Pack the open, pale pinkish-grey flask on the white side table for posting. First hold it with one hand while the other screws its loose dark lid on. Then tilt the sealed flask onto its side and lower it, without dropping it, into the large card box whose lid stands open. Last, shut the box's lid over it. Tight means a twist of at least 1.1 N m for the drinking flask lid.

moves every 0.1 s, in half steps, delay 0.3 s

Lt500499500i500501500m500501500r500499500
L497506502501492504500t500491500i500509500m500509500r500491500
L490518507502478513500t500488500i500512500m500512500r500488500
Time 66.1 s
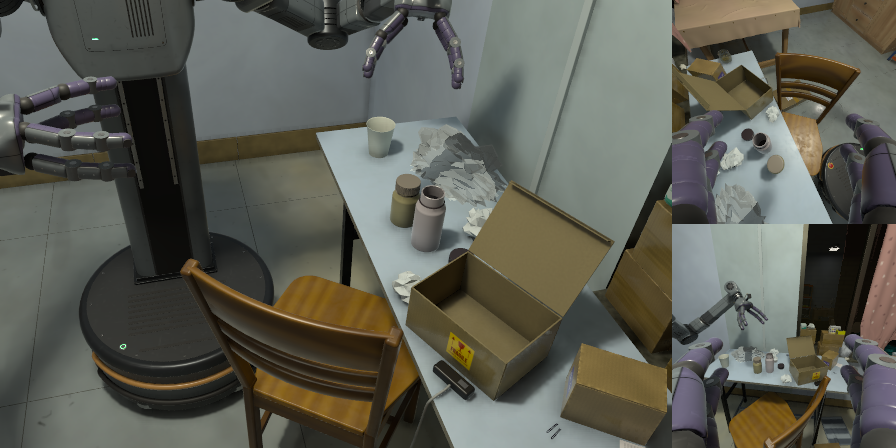C541 R425618436593507536536495407151t522413676i522587676m478587676r478413676e306665488 L541642529487573433401498517151t522588676i522412676m478412676r478588676e499664634

L484524509503470518500t500489500i500511500m500511500r500489500
L484524509503470518500t500493500i500511500m500511500r500489500
L486524508506470518500t500495500i500511500m500511500r500489500
L486524508506470518500t500495500i500511500m500511500r500489500
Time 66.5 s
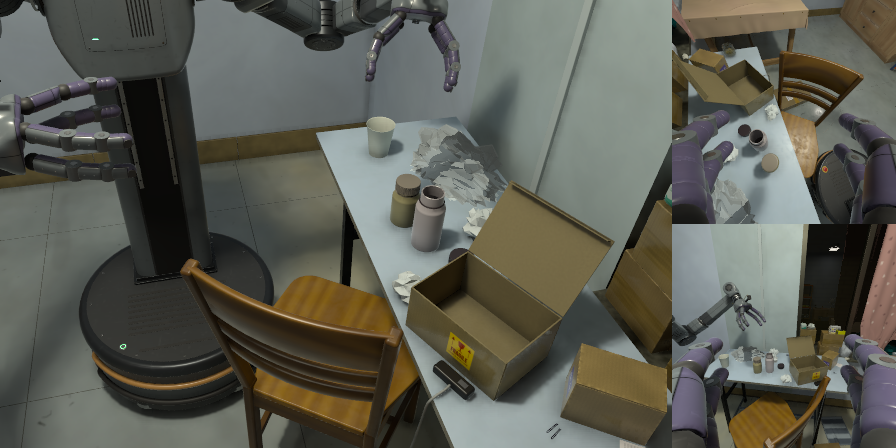C541 R425618436593507536536495407151t522413676i522587676m478587676r478413676e306665488 L540645529490573433401492506135t522577676i522423676m478423676r478577676e497665636

L487524509504468519500t500494500i500511500m500511500r500489500
L489524508504468519500t500493500i500511500m500511500r500489500
L492522503503470518500t500492500i500511500m500511500r500489500
L498522497503470518500t500491500i500512500m500512500r500488500
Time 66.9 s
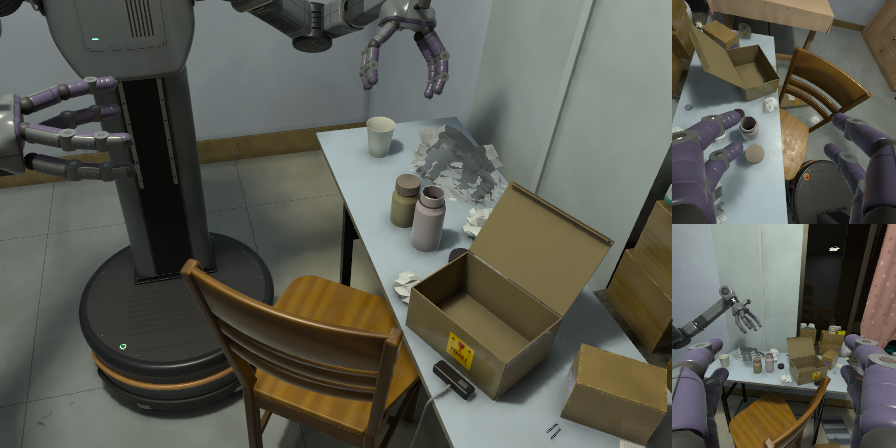C541 R425618436593507536536495407151t522413676i522587676m478587676r478413676e307665488 L537650531496574433404478482114t522569676i522436676m478436676r478564676e489668639

L501524494502470520500t500491500i500512500m500512500r500488500
L501524494502470520500t500491500i500512500m500512500r500488500
L501522494503470518500t500491500i500511500m500511500r500489500
L501520494503470518500t500490500i500505500m500505500r500495500
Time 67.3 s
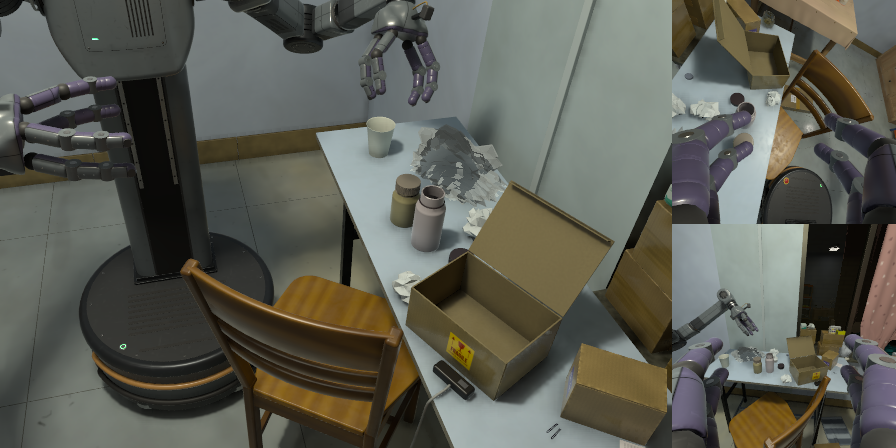C541 R425618436593507536536495407151t522413676i522587676m478587676r478413676e307665488 L536655531501576434415466459089t522558676i522451676m478451676r478549676e484670641

L503522493503470518500t500488500i500504500m500504500r500496500
L505522494501470519500t500493500i500501500m500501500r500499500
L507520493502470520500t500494499i500512498m500512498r500488498
L509520489504470519500t500496500i500501500m500501500r500499500
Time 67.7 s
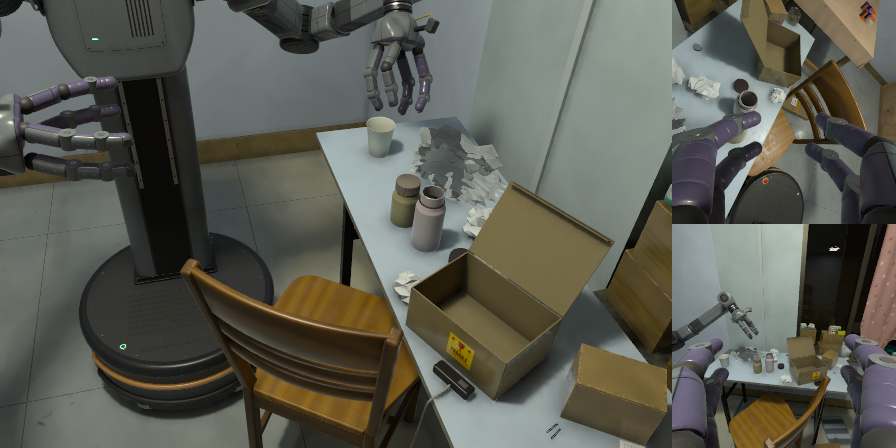C541 R425618436593507536536495407151t522413676i522587676m478587676r478413676e306665488 L536660530504577436433455441066t522546676i522461676m478461676r478539676e481671641

L511518485503470518500t500491499i500510498m500510498r500490498
L511518485503468518500t500498500i500496500m500496500r500504500
L510518486501468519500
L512518486501470519500i500494501m500494501r500506501
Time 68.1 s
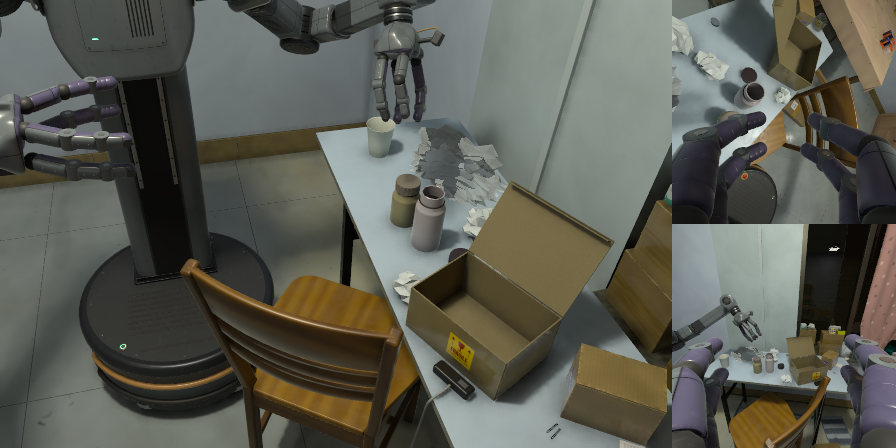C541 R425618436593507536536495407151t522413676i522587676m478587676r478413676e306665488 L538665528507579439456448427051t522537676i522467676m478467676r478533676e482671641

L512520486503470518500
L512518486503470518500
L513518484503470518500
L514516482503468518500
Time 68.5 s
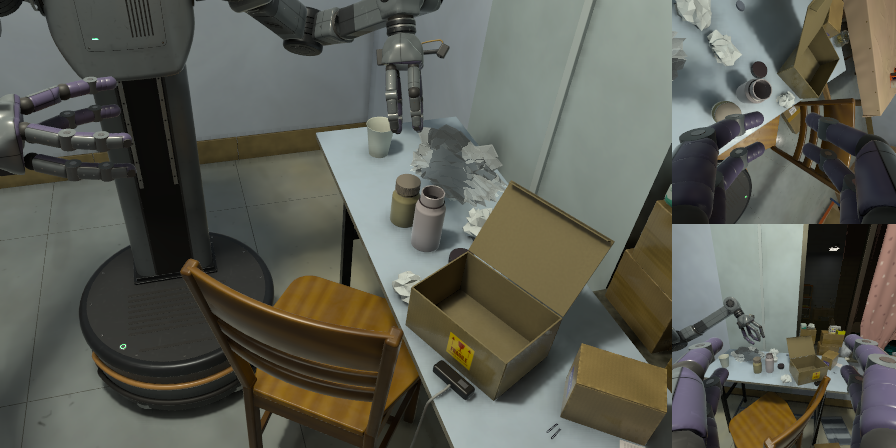C541 R425618436593507536536495407151t522413676i522587676m478587676r478413676e306665488 L541669525510581443483445419052t522536676i522464676m478464676r478536676e485671639

L514516482503468518500
L517516483504468517500
L517518483504468517500
L516516481504470517500
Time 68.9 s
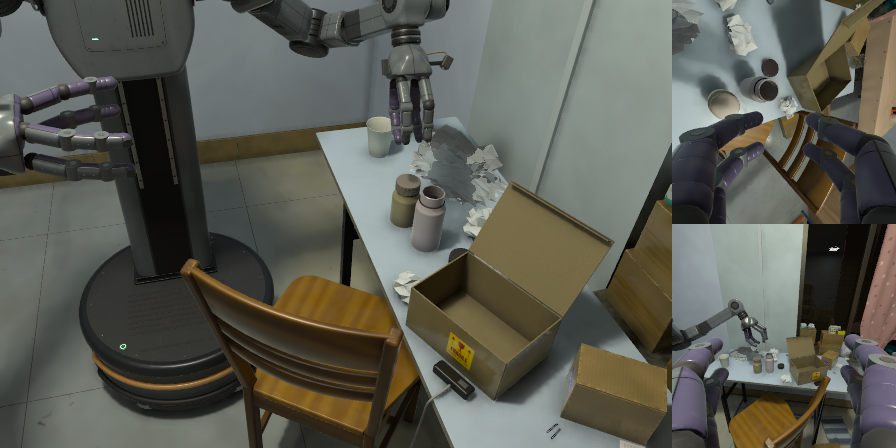C541 R425618436593507536536495407151t522413676i522587676m478587676r478413676e306665488 L544673521511584447511446417053t522536676i522464676m478464676r478536676e489670636

L516514481503470518500
L517516483503468518500
L517516483503468515500
L516516481505468514500
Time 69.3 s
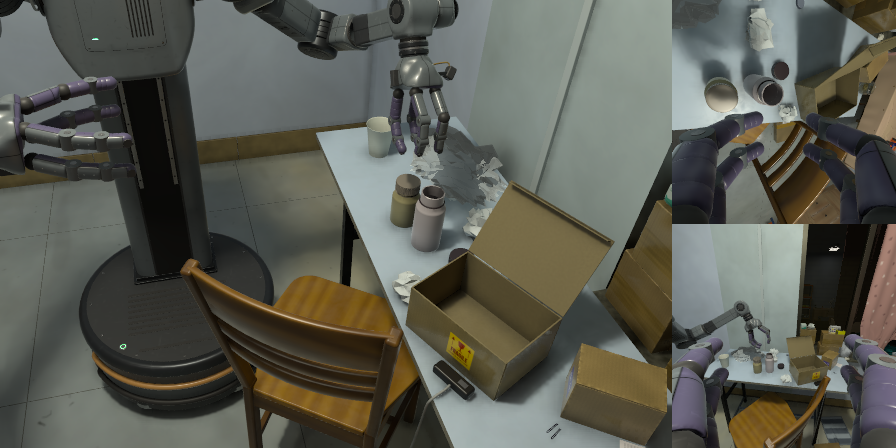C541 R425618436593507536536495407151t522413676i522587676m478587676r478413676e306665488 L548677517512587453537452421053t522536676i522464676m478464676r478536676e495670632

L516512481506468515500
L517512483506468515500
L516512481505468514500
L516514481506468513500
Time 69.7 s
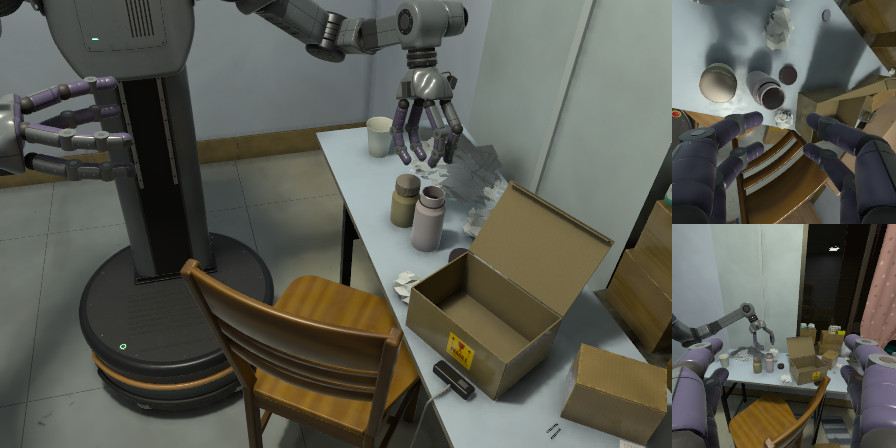C541 R425618436593507536536495407151t522413676i522587676m478587676r478413676e306665488 L552681514512590458561460432053t522536676i522464676m478464676r478536676e501669627

L519512482506468513500
L519512482506468515500e523496467
L518514480506468515500
L518514480505468514500
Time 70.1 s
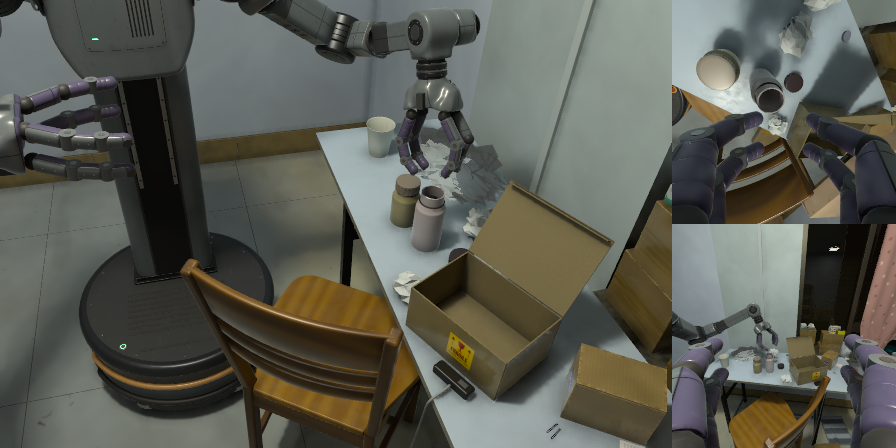C541 R425618436593507536536495407151t522413676i522587676m478587676r478413676e306665488 L556684510511593466580471448053t522536676i522464676m478464676r478536676e507667621

L517512483506466513500
L516510484510466510500
L514508482510468510500
L514510482510468510500
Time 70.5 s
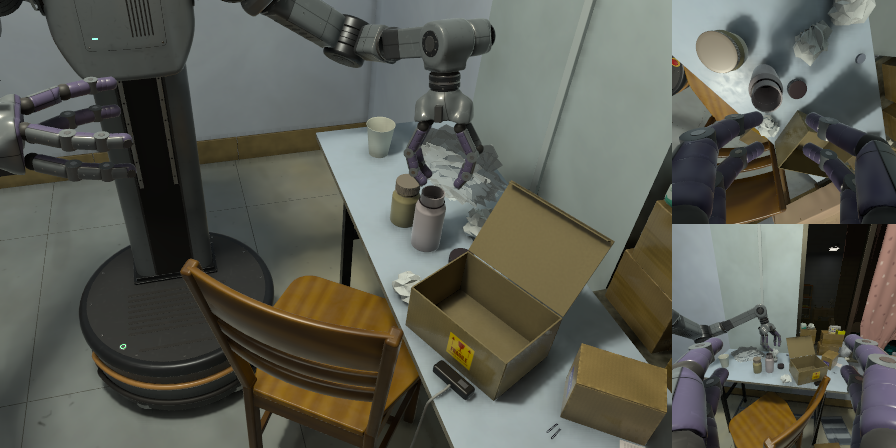C541 R425618436593507536536495407151t522413676i522587676m478587676r478413676e306665488 L560687506508596472594483469053t522536676i522464676m478464676r478536676e512665614

L517510483510468510500e529472472
L516510484510468510500e534458478
L512506489507476507500e524468485
hold
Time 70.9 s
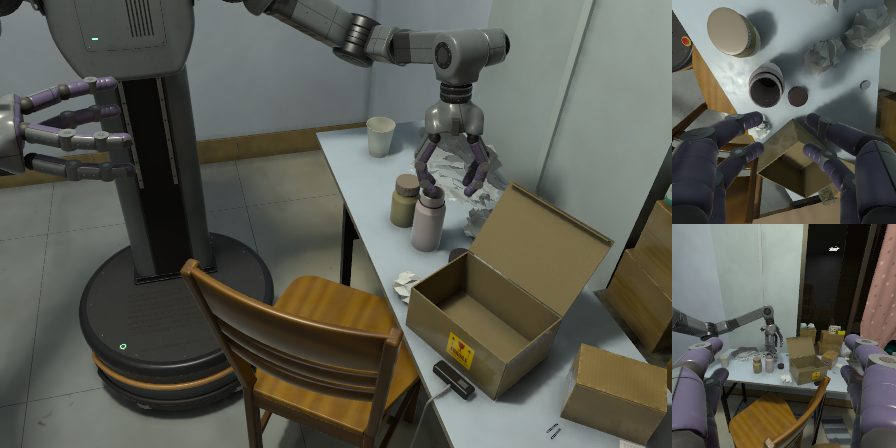C541 R425618436593507536536495407151t522413676i522587676m478587676r478413676e306665488 L563690502506598482600493493053t522536676i522464676m478464676r478536676e518661607

L500500500500498500500
hold
hold
L505504494501492502500
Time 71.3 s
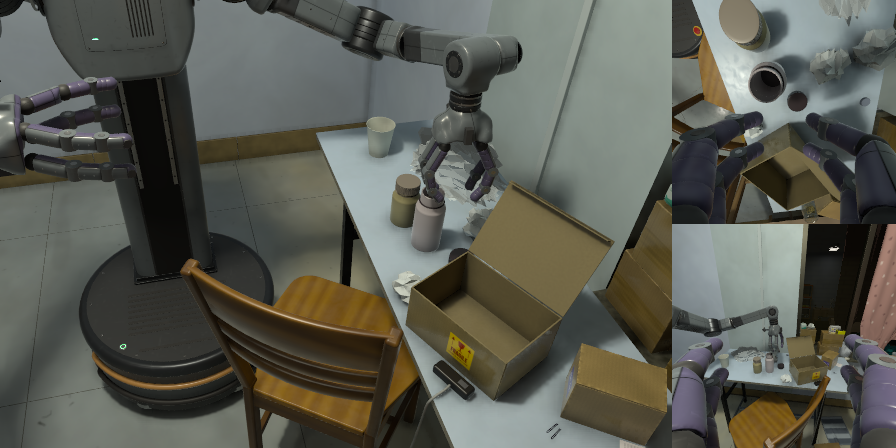C541 R425618436593507536536495407151t522413676i522587676m478587676r478413676e306665488 L565691500503599487600497507053t522536676i522464676m478464676r478536676e523655603

L512510486507478507500
L518532484509472509500
L522560487507474507500
L521584492505484504500
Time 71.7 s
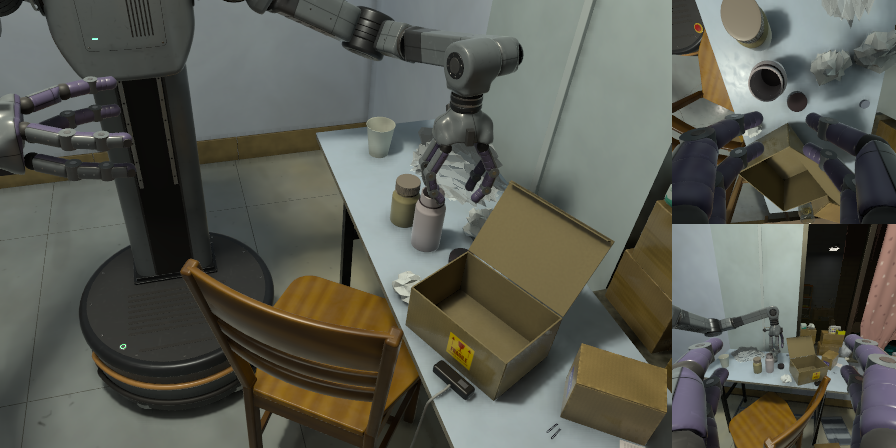C541 R425618436593507536536495407151t522413676i522587676m478587676r478413676e306665488 L566692500503599488599499512053t522536676i522464676m478464676r478536676e523655602

L520596498501494502500e487528489
L513576501e485526496
L506534501
hold
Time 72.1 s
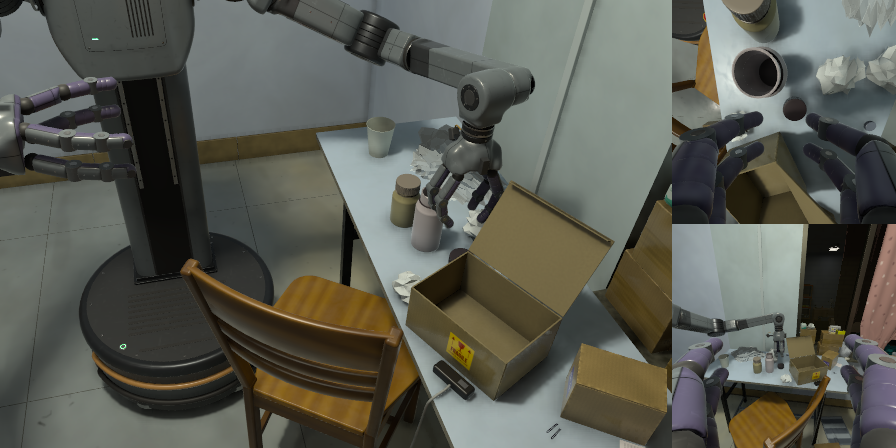C541 R425618436593507536536495407151t522413676i522587676m478587676r478413676e306665488 L570706497499600494596502528053t522536676i522464676m478464676r478536676e525655596

hold
L500504500
L507530500
L513556501
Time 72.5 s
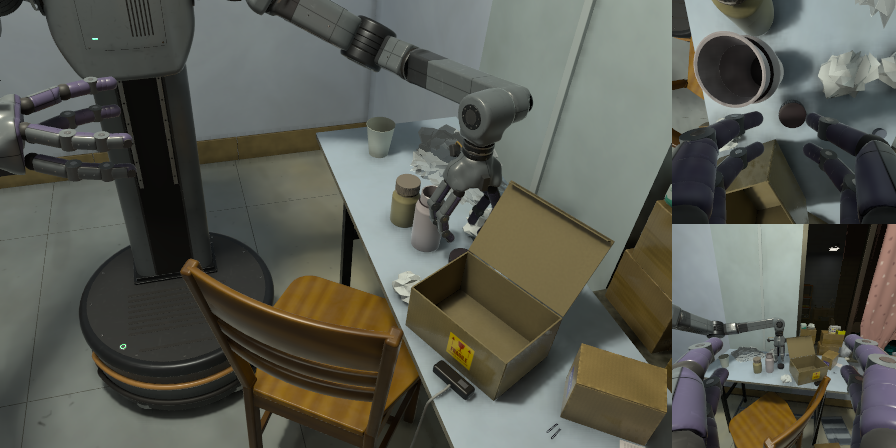C541 R425618436593507536536495407151t522413676i522587676m478587676r478413676e306665488 L572713498499600494596503528053t522536676i522464676m478464676r478536676e523658595

L516566501
L514564500
L508552501
L504538502
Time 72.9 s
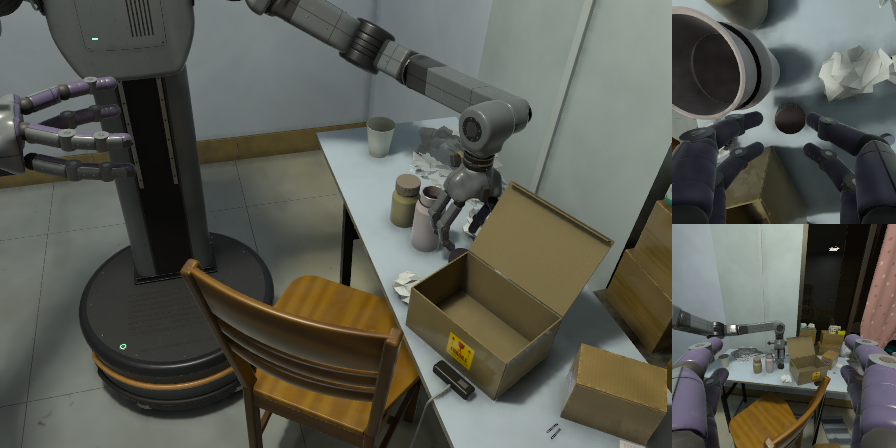C541 R425618436593507536536495407151t522413676i522587676m478587676r478413676e306665488 L574722498499600494596503528053t522536676i522464676m478464676r478536676e522659594

L503528500e492514496
L500528500
L499518498
hold
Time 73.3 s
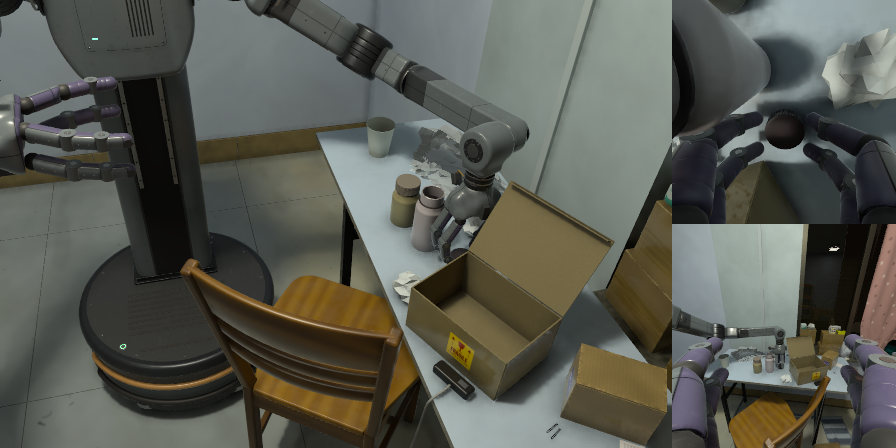C541 R425618436593507536536495407151t522413676i522587676m478587676r478413676e306665488 L576732498499600494596503528053t522536676i522464676m478464676r478536676e521662593

hold
Lt500496500i500504500m500504500r500496500
Li500505500m500505500r500495500
Lt500495500i500505500m500505500r500495500
Lt500496500i500505500m500505500r500495500
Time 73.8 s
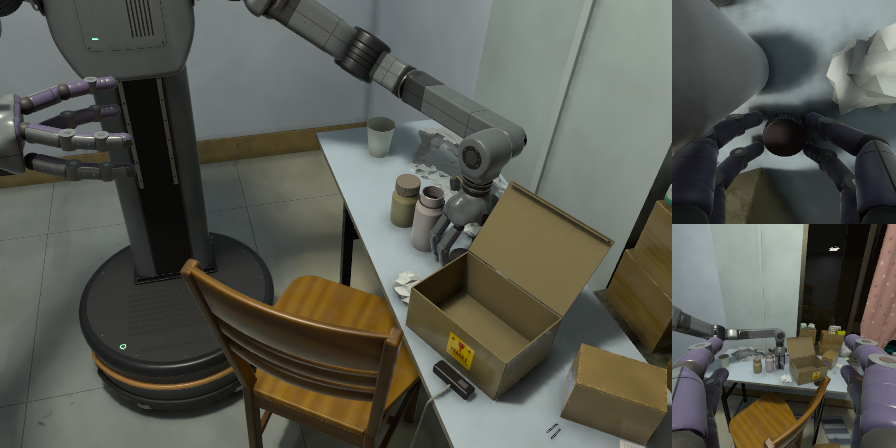C541 R425618436593507536536495407151t522413676i522587676m478587676r478413676e306665488 L575735498499600494596502528053t522536676i522464676m478464676r478536676e520664592

Lt500496500i500505500m500505500r500495500
Lt500496500i500505500m500505500r500495500
Lt500501500i500501500m500499500r500501500
Lt500492497i500513496m500513496r500487496
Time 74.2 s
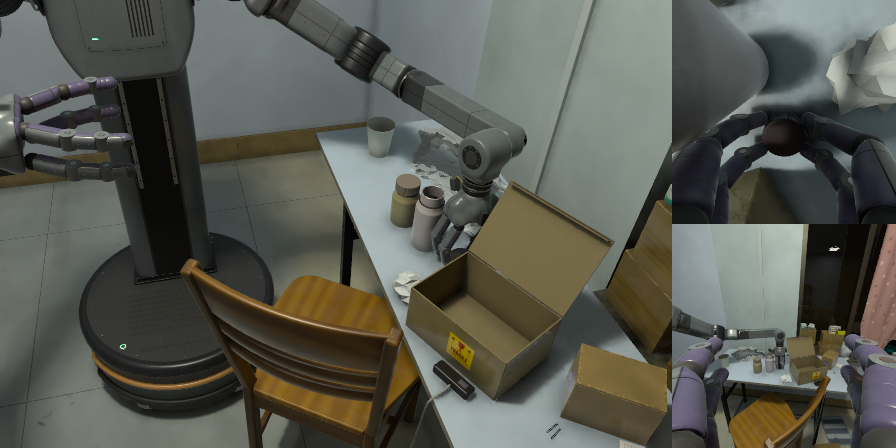C541 R425618436593507536536495407151t522413676i522587676m478587676r478413676e306665488 L575735498499600494596502528040t522530676i522470676m478470676r478530676e520664592

Lt500482493i500526490m500527490r500473490
Lt500475490i500535485m500536485r500463484
Li500533486m500533486
Lt499478492
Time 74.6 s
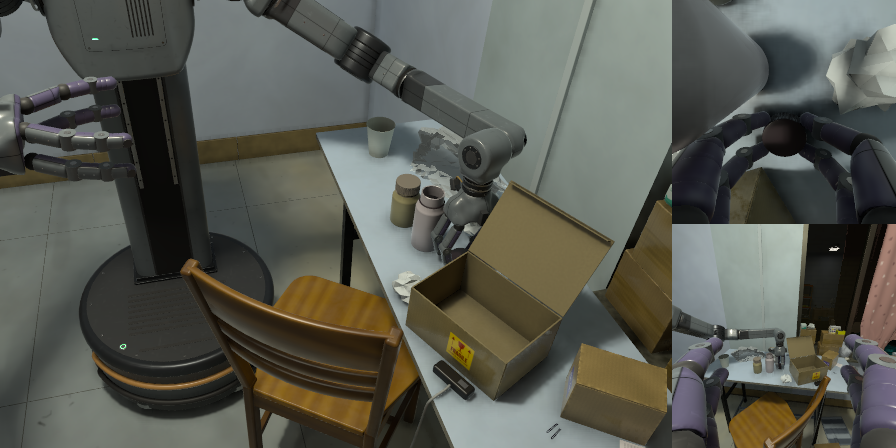C541 R425618436593507536536495407151t522413676i522587676m478587676r478413676e307665488 L575735498499600494596502528035t522527675i522474675m478473675r478528675e520664592

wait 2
L493464500
L488428501
L486412500
L484414502500498500500e511482512
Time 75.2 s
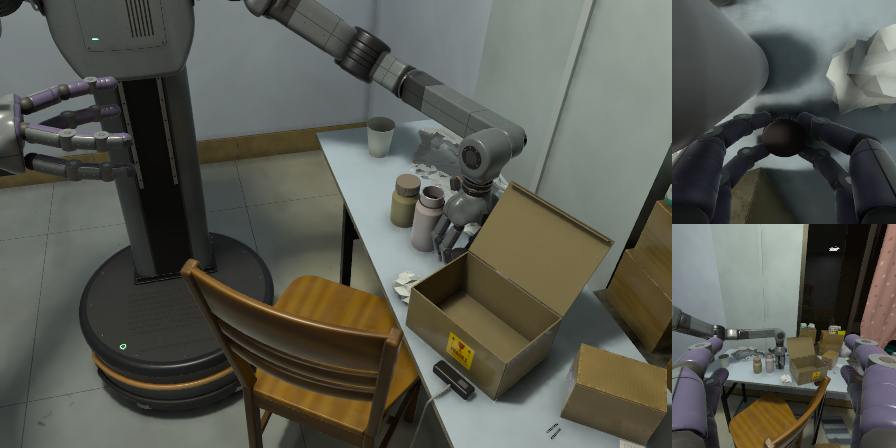C541 R425618436593507536536495407151t522413676i522587676m478587676r478413676e306665488 L575735498499600494596503528032t522526675i522475675m478474675r478527675e520664592

L488412501499494498500e509484509
L493410500499490498500e510480507
L493408500498484497500e512478506
L489412505498480494500e509484509
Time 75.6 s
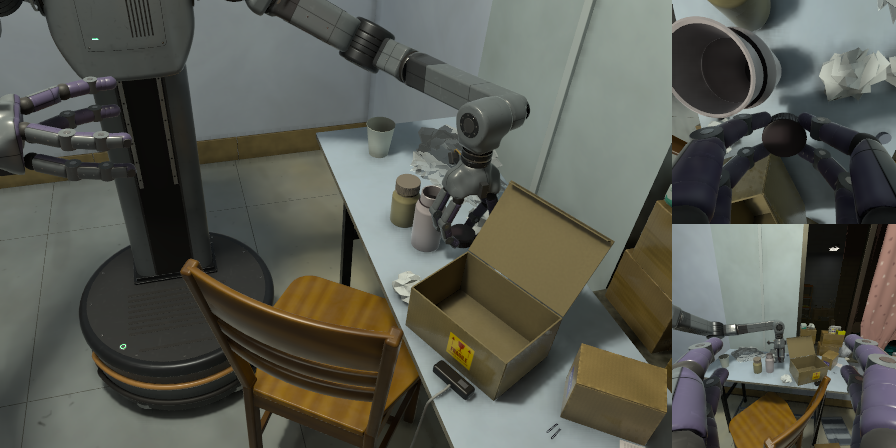C541 R425618436593507536536495407151t522413676i522587676m478587676r478413676e307665488 L572716498501600493596502529032t522526675i522475675m478474675r478527675e522659596

L479430519497476492500e496498522
L468456530497472492500
L454486542497472492500
L448504551496472491500
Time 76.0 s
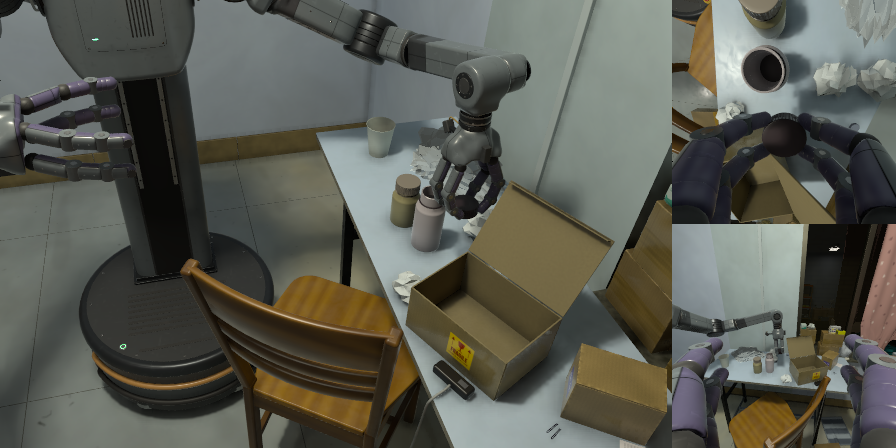C541 R425618436593507536536495407151t522413676i522587676m478587676r478413676e307665488 L570696499506599491591498541032t522526675i522475675m478474675r478527675e524655598

L446514555496470491500e459524566
L448516551497472492500e464512563
L468510530499482496500e478506538
L490504510
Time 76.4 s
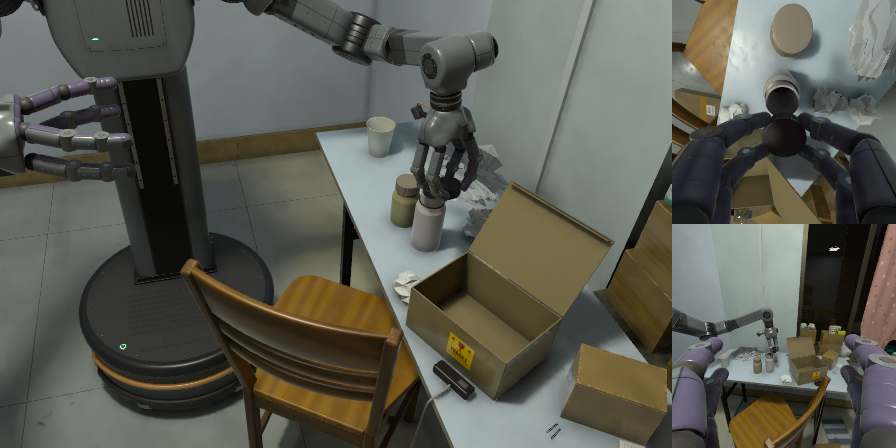C541 R425618436593507536536495407151t522413676i522587676m478587676r478413676e307665488 L561694508515598489580494560032t522526675i522475675m478474675r478527675e518661609

hold
hold
L499510498
L497518500
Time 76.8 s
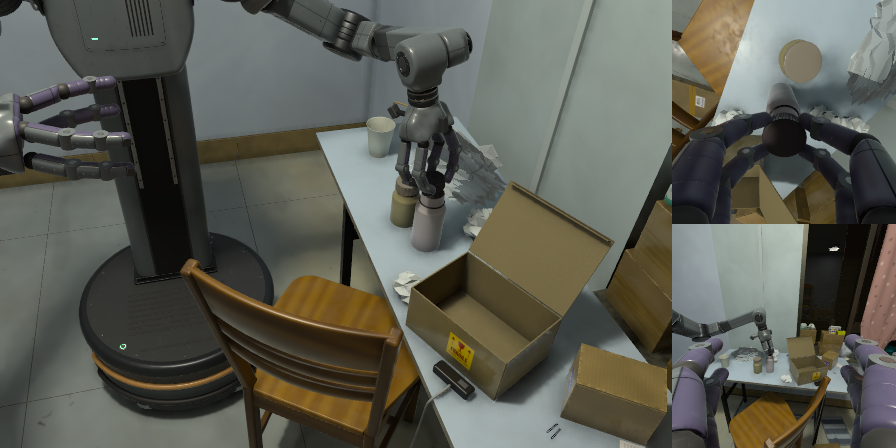C541 R425618436593507536536495407151t522413676i522587676m478587676r478413676e307665488 L555695514520598490572492569032t522526675i522475675m478474675r478527675e512663617

L500516500
L504508499
L506504498
L507502500
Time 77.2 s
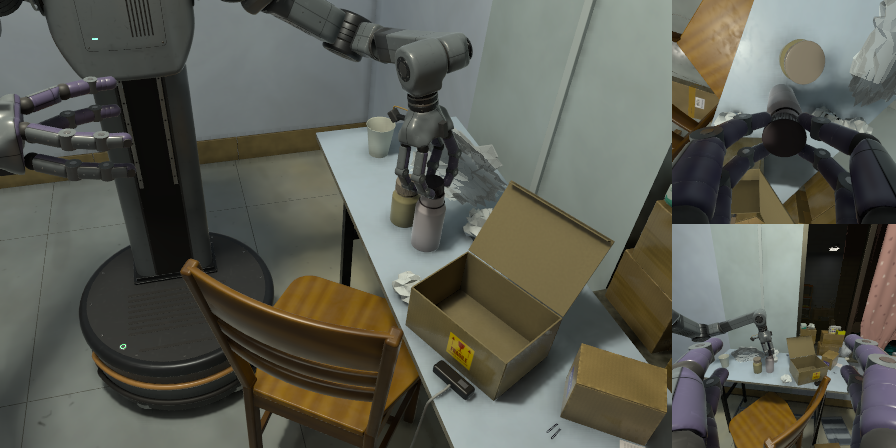C541 R425618436593507536536495407151t522413676i522587676m478587676r478413676e307665488 L555698514519598491572492569032t522526675i522475675m478474675r478527675e512663617

L507502500501500504500
L506504498501500512500
L503508498503500518500
L503510500504500519500e520482486
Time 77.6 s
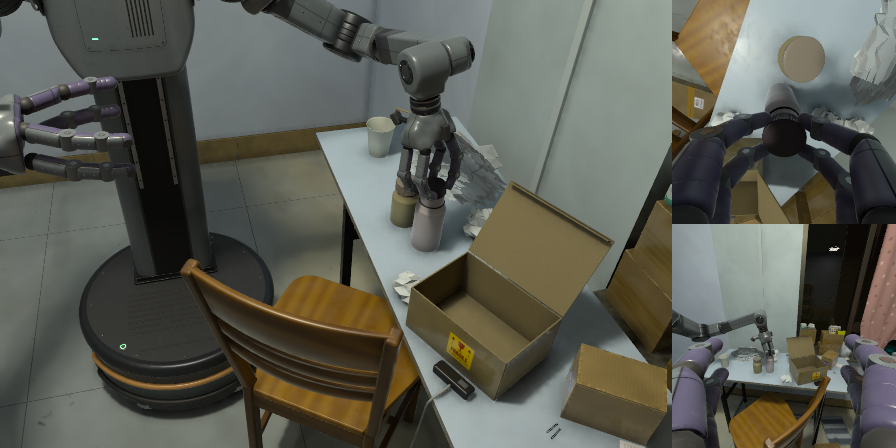C541 R425618436593507536536495407151t522413676i522587676m478587676r478413676e306665488 L556699514519598491572493569032t522526675i522475675m478474675r478527675e512663617

L503514500504500517500e523474494
L503516500503500510500t500484494i500525490m500525490r500473489e515480497
L500510500t500494499i500509498m500509498r500490498e506492498
Lt500501500i500499500m500499500r500501500
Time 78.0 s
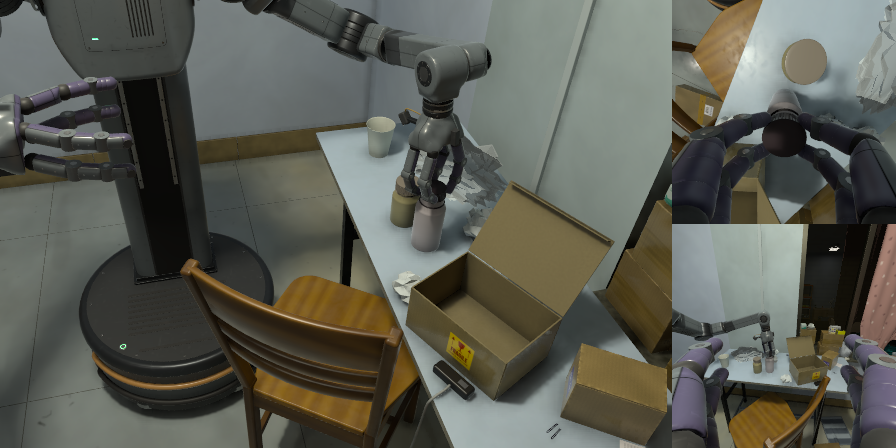C541 R425618436593507536536495407151t522413676i522587676m478587676r478413676e306665488 L557701513506600493573500569032t522526675i522475675m478474675r478527675e515661614

Lt500502500i500498500m500498500r500502500
Lt500503500i500497500m500498500r500503500
Lt500504500i500497500m500497500r500503500
Lt499507500i500493500m500493500r500506500
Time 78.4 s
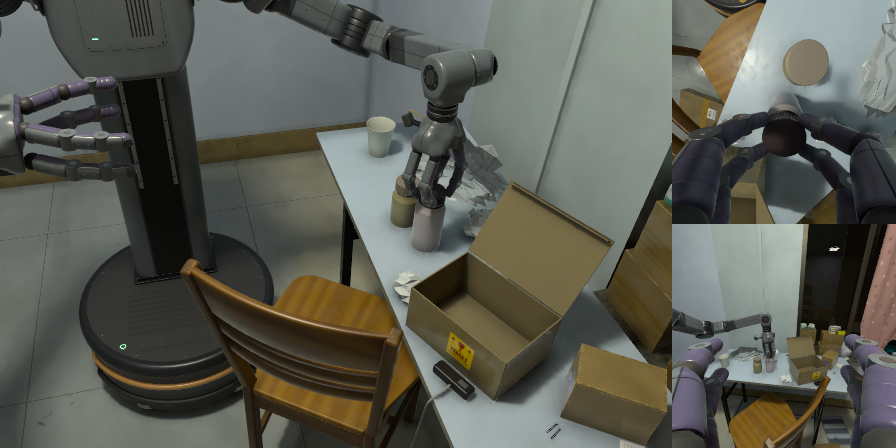C541 R425618436593507536536495407151t522413676i522587676m478587676r478413676e306665488 L557702513503600494573502568036t523527675i522473675m478472675r478528676e517659614

Lm500493500
Lt500503500m500496500
Lt500501501i500498501
L500500500501500502500
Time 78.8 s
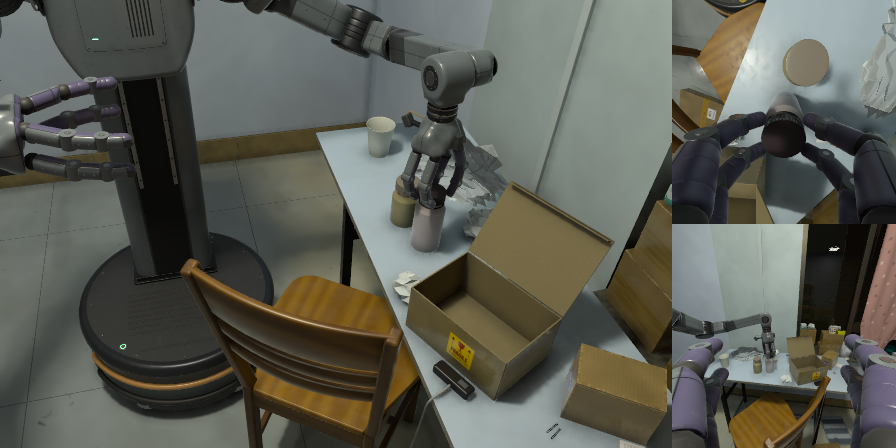C541 R425618436593507536536495407151t522413676i522587676m478587676r478413676e306665488 L557703513503600494573502568047t522534675i522467675m478467675r478533676e517659614

hold
hold
hold
R517502507485504496500t500508500i500492500m500492500r500508500 L499474498502504499500t500508500i500492500m500491501r500509501e513480498
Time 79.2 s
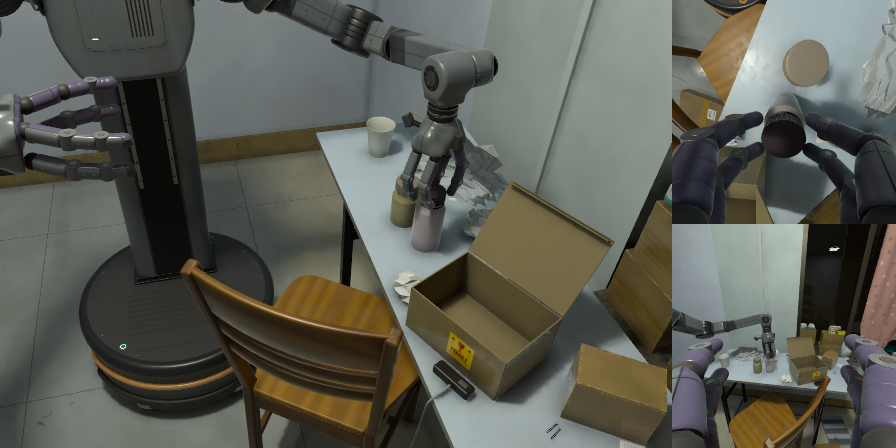C541 R425618436593507536536495407151t522413676i522587676m478587676r478413676e306665488 L557703513502600494573502569052t522536676i522464676m478465675r478536676e517659614

R538506515470508492500t500512500i500488500m500488500r500512500 L497452495507508500500t500516500i500484500m500484501r500516501e534448496
R544508518466508490500t500511500i500489500m500489500r500511500 L493454490514516500500r500514500e545432480
R545508515466510490500t500508499i500489499m500489499r500510499 L491468484522522499500e543442460
R545510515466510490500t500505500i500489500m500489500r500511500 L491476480524526500500e540444452
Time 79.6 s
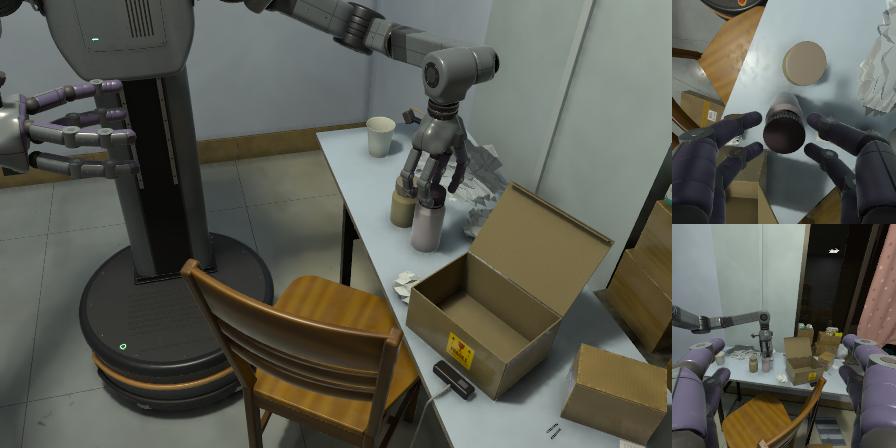C541 R428618437594508533534487407145t522418676i522582676m478582676r478418676e307665489 L557699513503600495574501567061t522540676i522460676m478460676r478540676e518657614

R542508514466510490500t500505500i500489500m500489500r500511500 L491482480523526498500e539432455
R536506513471508491500t500506500i500488500m500488500r500512500 L491486484519522499500
R529504514478506493500t500508500i500489500m500489500r500511500 L491486487514518500500
R525504511479506495500t500508500i500489500m500489500r500512500 L492486489513516501500
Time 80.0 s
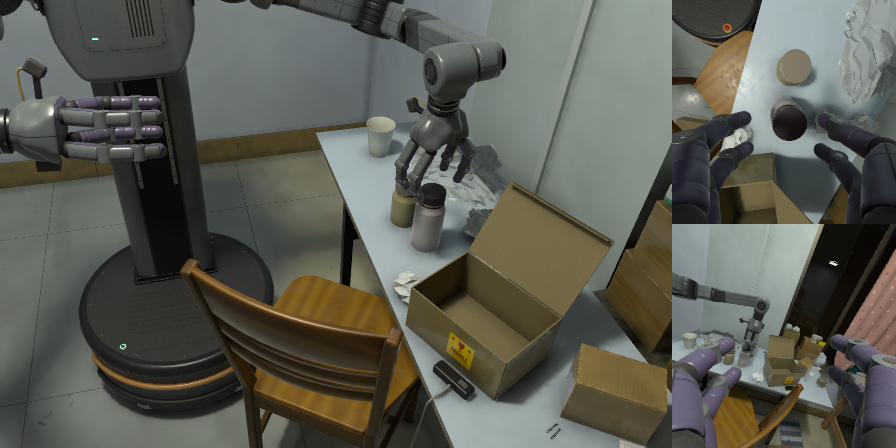C541 R438620440597508525526461412119t522429676i522567676m478567676r478433676e309669491 L555692510504599511585491553084t522551676i522449676m478449676r478551676e528643606

R524506510481506494500t500509500i500488500m500488500r500512500 L493490490513514501500
R522504507484506494500t500509500i500488500m500488500r500512500 L496490491510512500500
R519504506485504496500t500509500i500488500m500488500r500512500 L495492489510512500500
R519504509485504496500t500509500i500495500m500495500r500505500 L493494490510512500500
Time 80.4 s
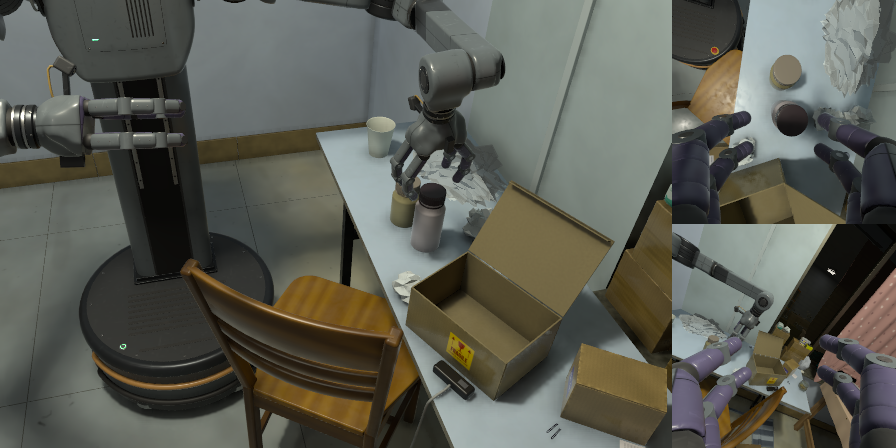C541 R445621442598507519520444419095t522439676i522553676m478553676r478447676e312672492 L553689508507597523591484539084t522551676i522449676m478449676r478551676e534629598

R520504508485504496500t500510500i500495500m500495500r500505500 L493494490510512500500
R517502507487504495500t500512500i500496500m500496500r500504500 L491492491509512499500e500508473
R516502506487504495500t500501500 L493492490509512499500e504490478
R516504506488504496500t500507498i500485497m500485497r500515497 L493492490509510499500e505480477
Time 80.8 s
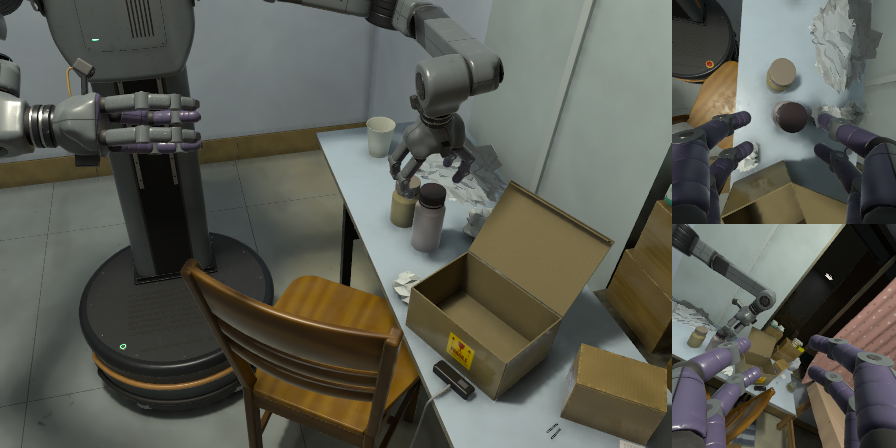C541 R449622444599506515515434426072t522451676i522542676m478542676r478458676e313674494 L552688506509595530594482529084t522551676i522448676m478449676r478551676e534632592

R516504506488504496500t500505500i500499500m500499500r500501500 L493494490510510500500e505476477
R516504506486504498500t500510499i500490498m500490498r500510498 L494494492510510500500e506470481
R515504507486502498500t500501501i500506501m500506501r500494501 L494494492507510500500e505474479
R510502507487502499500 L495494493507510500500e504476485
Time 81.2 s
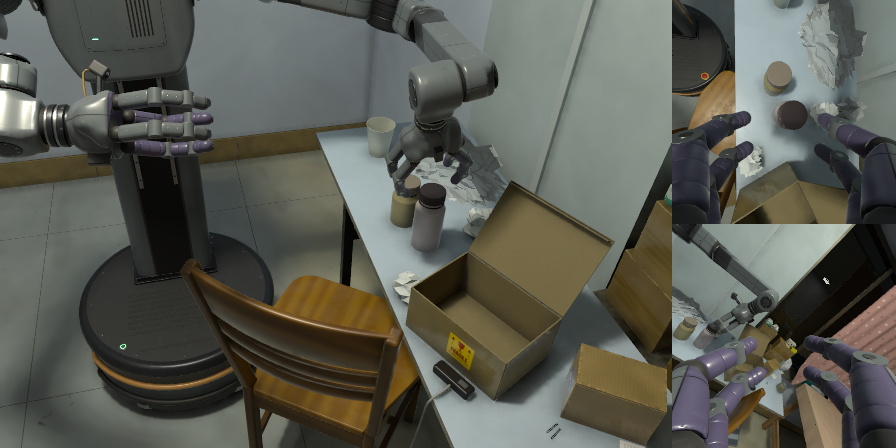C541 R453623445599504512511427433053t522460675i522532675m478532675r478468675e315676495 L551686504512593536596480520084t522551676i522448676m478449676r478551676e535631587

R508502504487502499500 L494496495507510500500e503476480
R508502504487502499500 L494494495507510500500e502478479
R511504505487502499500 L495496493510510500500e502476479
R511504505486502500500 L494496492510510500500e501474474
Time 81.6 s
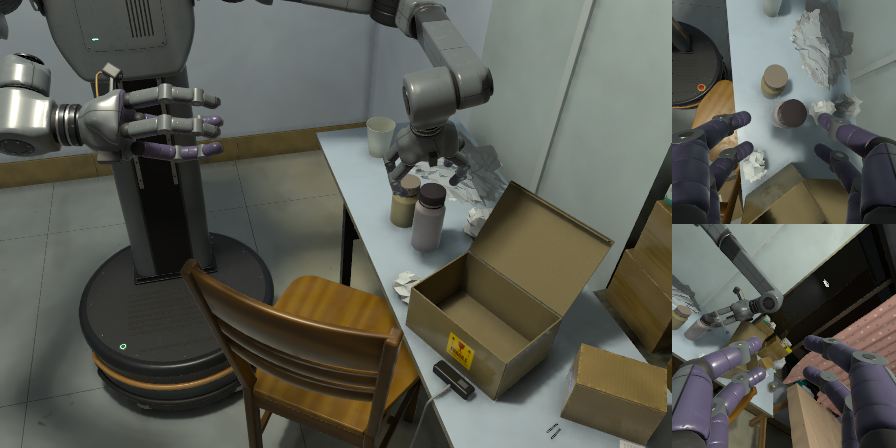C541 R456624446599504509509420441053t522463676i522536676m478536676r478464676e316676496 L550685502515590541597479511084t522551676i522448676m478449676r478551676e536626582

R511504505486502500500 L494494492510510500500e501474477
R508502504486502500500 L494494492509510499500e500472473
R509504506486502500500 L491494491509510499500e500474476
R511504505484502502500 L493494493510512500500e500474476
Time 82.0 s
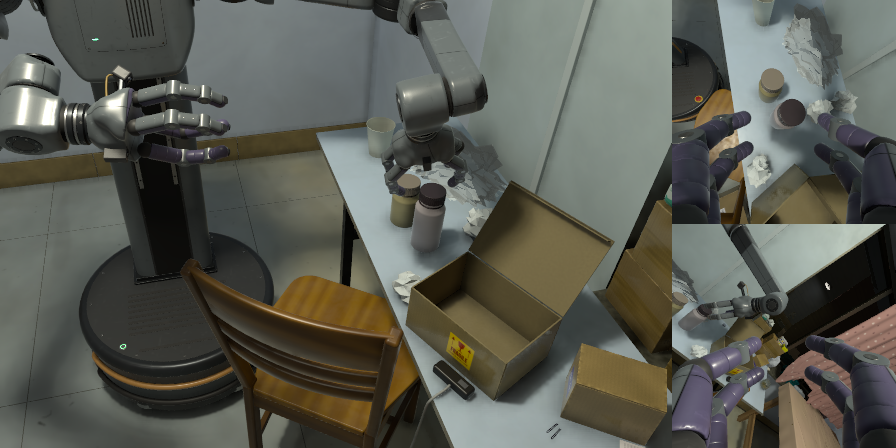C541 R459625447600505507508414450055t522463676i522537676m478537676r478463676e316677496 L549684501519587546598478501084t522551676i522448676m478449676r478551676e536620577

R515506507477502502500e502500499 L493498490516516498500e496470463
R520508511470502502500e502498496 L490502485522522499500e492464447
R523510511465504503500 L487504485526524499500e486460439
R523508511464504501500 L488504486525524497500e484466440
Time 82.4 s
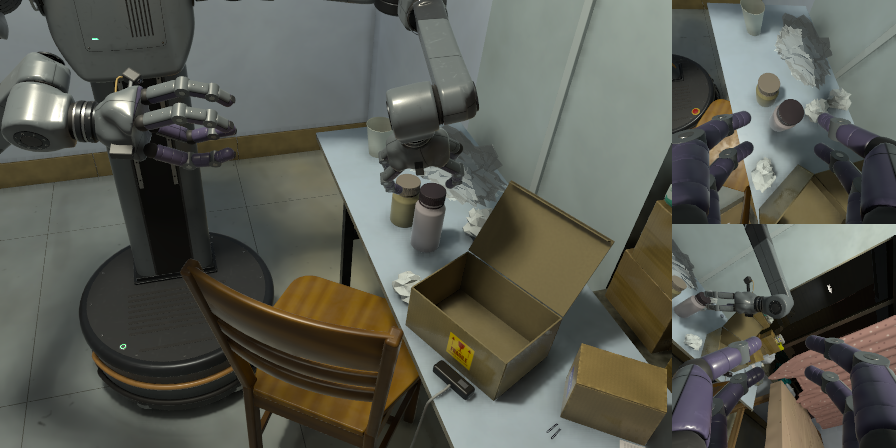C541 R461625448600506505508408461055t522463676i522537676m478537676r478463676e317677495 L547682499523583551597478491084t522551676i522448676m478449676r478551676e536614572

R524508513464504501500 L490512490525524497500e482474440
R524508513462504502500 L494520495527524496500e480484441
R525510511462504502500 L495528496528522495500e479492446
R524508510464504501500 L496536498528520495500e475498441
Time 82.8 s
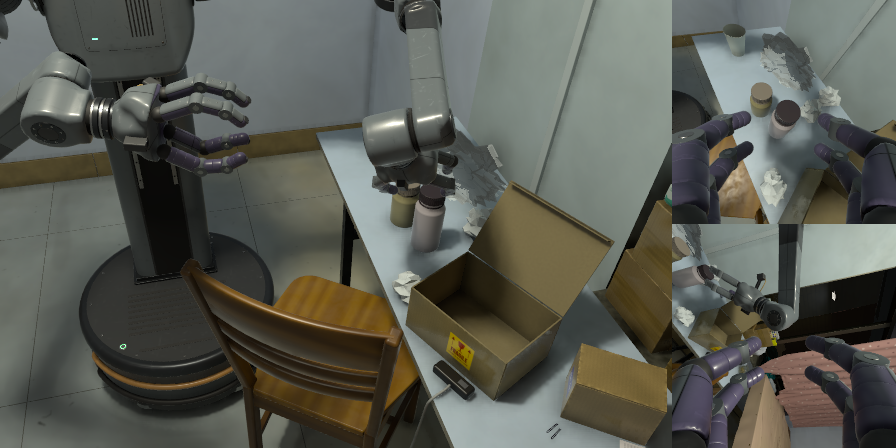C541 R466628450600508501509401486055t522463676i522537676m478537676r478463676e318676495 L545683496535572560593481470084t522551676i522448676m478449676r478551676e533607560

R523510511464504501500 L498544504528520495500
R524510513464504501500 L499550508528520495500
R522510514465504503500 L503568515530518494500
R521510512465502505500 L511588522531516492500
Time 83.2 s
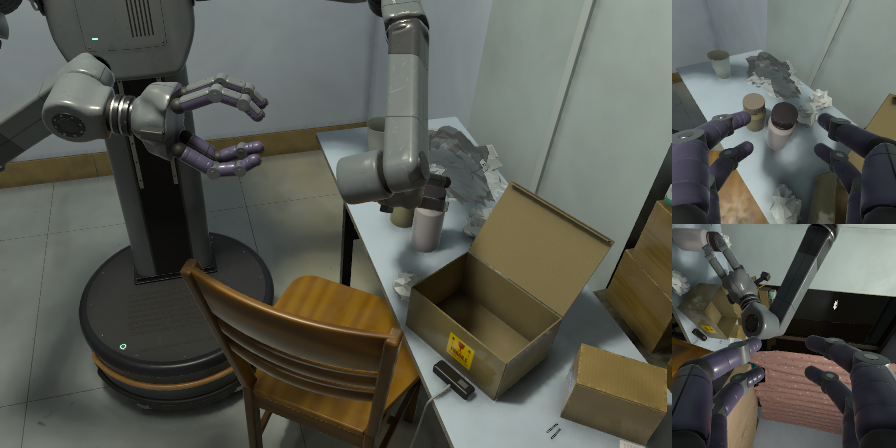C541 R472630452599510496510402515055t522463676i522537676m478537676r478463676e320676494 L545689496547556568586486451084t522551676i522448676m478449676r478551676e528604547

R519510509463498507500 L512598528530514491500
R515510507466498507500 L512596528530514491500
R506506505477498506500 L508562519520510493500
R501502504 L502522506
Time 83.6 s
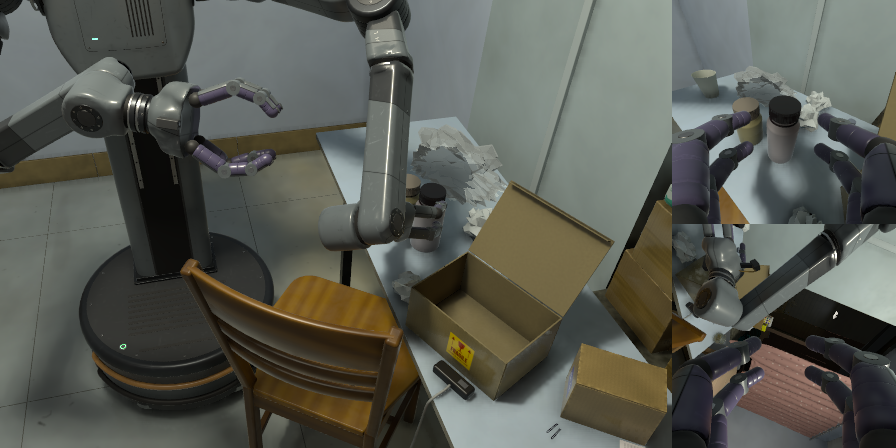C541 R477632455599511492513410541055t522463676i522537676m478537676r478463676e321676494 L547705500559537572579495438084t522551676i522448676m478449676r478551676e522612535

hold
hold
L509504513t500497500i500502500m500502500r500498500
L519510523i500505500m500505500r500495500
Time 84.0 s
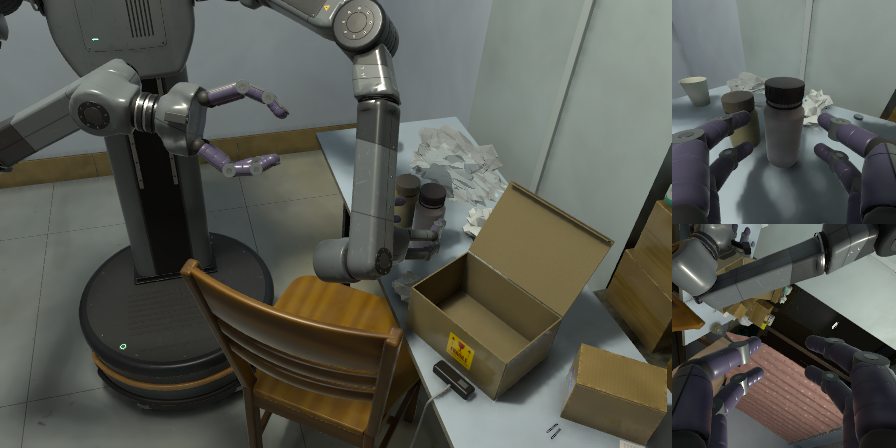C541 R478633456599513491516417553055t522463676i522537676m478537676r478463676e321674491 L548716503564525573575500434084t522551676i522448676m478449676r478551676e516623528

L524512527t500488499i500517498m500517498r500483498
L521510527t500497500i500504500m500504500r500496500
L521510527t500501500i500497500m500497500r500503500
L520510525
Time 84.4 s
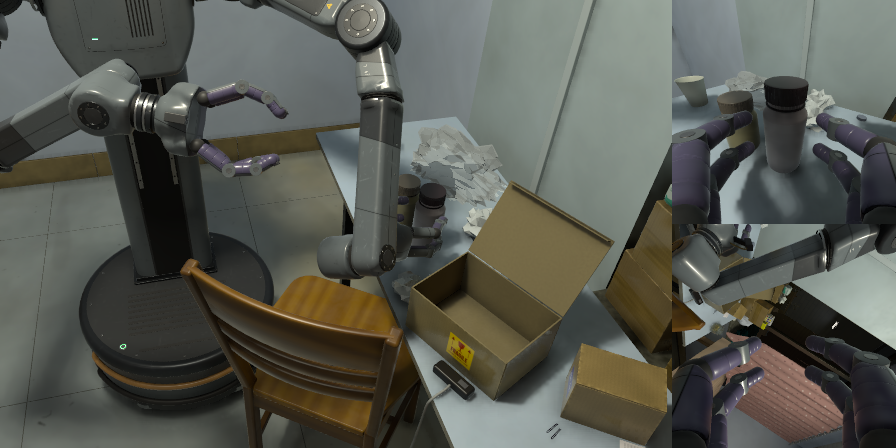C541 R478633455599513491516417553055t522463676i522537676m478537676r478463676e321674491 L551717507564526573575500434077t522548676i522452676m478453676r478548676e518622530

L513506515
L503502505t500501500
Lm500499500
Lt500496500i500504500m500504500r500496500
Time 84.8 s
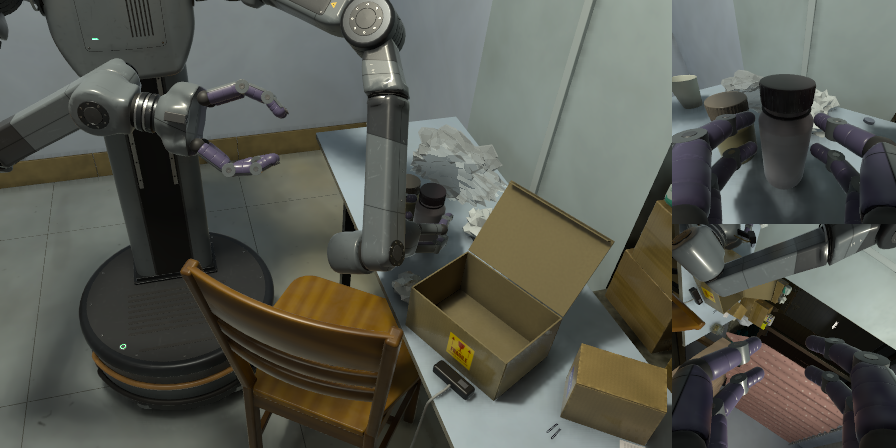C541 R478633456599513491516417553055t522463676i522537676m478537676r478463676e321674491 L556719512564526572575500434074t522547676i522453676m478454676r478547676e520622533

Lt500495500i500505500m500505500r500495500
Lt500495500i500505500m500505500r500495500
Lt500495500i500505500m500505500r500495500
Lt500495500i500505500m500505500r500495500
